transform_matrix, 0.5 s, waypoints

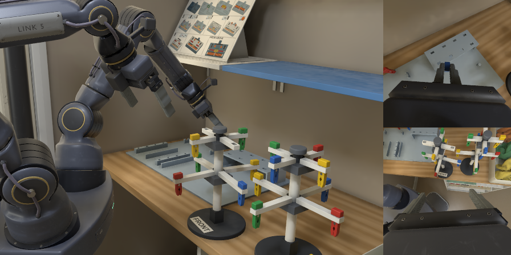R 308 -134 405, 38 40 -83, 73 -68 0, 110. L 498 490 186, 65 1 -76, 1 -100 -1, 13. Base. Camera 405 -973 597, -1 96 -28, 100 1 2
right matrix: 0.572 0.729 0.376 0.308 0.607 -0.684 0.405 -0.134 0.553 -0.003 -0.833 0.405; gripper: 0.110
left matrix: 0.762 0.008 0.648 0.498 -0.001 -1.000 0.014 0.490 0.648 -0.011 -0.762 0.186; gripper: 0.013
base: 0.000 0.000 0.000

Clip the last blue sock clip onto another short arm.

right matrix: 0.575 0.726 0.376 0.308 0.605 -0.687 0.402 -0.134 0.551 -0.003 -0.835 0.405
left matrix: 0.642 -0.517 0.566 0.479 -0.388 -0.856 -0.342 0.355 0.662 -0.001 -0.750 0.253; gripper: 0.008
